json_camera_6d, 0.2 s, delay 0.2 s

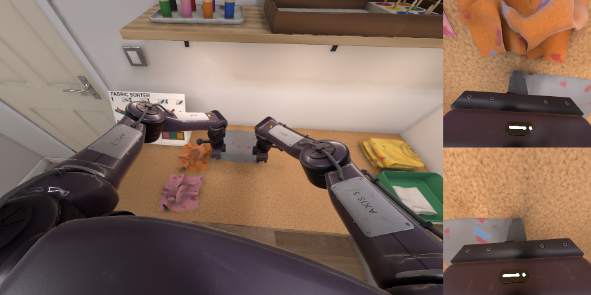R 204 74 831, 0 59 81, -8 81 -59, 0. L -23 56 844, 0 59 81, 8 -80 59, 0. Base. Camera 730, 0 -59 -81
{"right": {"position": [0.204, 0.074, 0.831], "rotation": [0.997, 0.067, -0.045, -0.081, 0.805, -0.587], "gripper": 0.000}, "left": {"position": [-0.023, 0.056, 0.844], "rotation": [-0.997, -0.064, 0.048, 0.080, -0.804, 0.589], "gripper": 0.000}, "base": [0.000, 0.000, 0.000]}

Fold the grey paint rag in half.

{"right": {"position": [0.203, 0.071, 0.828], "rotation": [0.997, 0.067, -0.045, -0.081, 0.809, -0.582], "gripper": 0.011}, "left": {"position": [-0.024, 0.053, 0.840], "rotation": [-0.997, -0.064, 0.048, 0.080, -0.808, 0.584], "gripper": 0.011}, "base": [0.000, 0.000, 0.000]}
